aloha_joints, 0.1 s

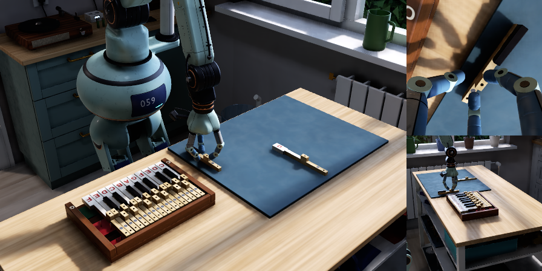R joints 7 40 115 2 21 -100, 428 -59 50, -1 0 -100, 0 100 0, 31, tips 0 -23 146, 20 12 147, -21 12 146. Torso joints 307. Base. Camera 1325 -843 837, -64 56 -52, 66 75 -1
[0.131, 0.693, 2.000, 0.037, 0.362, -1.738, 0.22, 0.000, -0.023, 0.146, 0.020, 0.012, 0.147, -0.021, 0.012, 0.146, 0.307, 0.000, 0.000, 0.000]

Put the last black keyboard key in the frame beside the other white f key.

[0.131, 0.715, 1.996, 0.039, 0.343, -1.739, 0.17, 0.000, -0.019, 0.146, 0.015, 0.009, 0.147, -0.017, 0.010, 0.146, 0.307, 0.000, 0.000, 0.000]
